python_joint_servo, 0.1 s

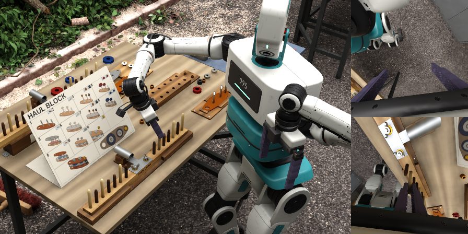R joints 79 40 -83 98 -77 103 62, 367 -182 123, -41 1 -91, -4 -100 0, 11. L joints 30 110 12 140 -44 102 -129, 204 312 322, 0 0 -100, 0 100 0, 128. Torso joints 377. Base. Camera 943 1140 1319, -34 -71 -61, -91 40 5
right.servo_j([1.377, 0.706, -1.446, 1.718, -1.347, 1.800, 1.085])
right.gripper.move(0.011)
left.servo_j([0.528, 1.918, 0.215, 2.441, -0.777, 1.776, -2.243])
left.gripper.move(0.128)
torso.move(0.377)
base.move(0.000, 0.000, 0.000)

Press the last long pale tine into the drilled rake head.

right.servo_j([1.354, 0.705, -1.458, 1.712, -1.371, 1.777, 1.073])
right.gripper.move(0.000)
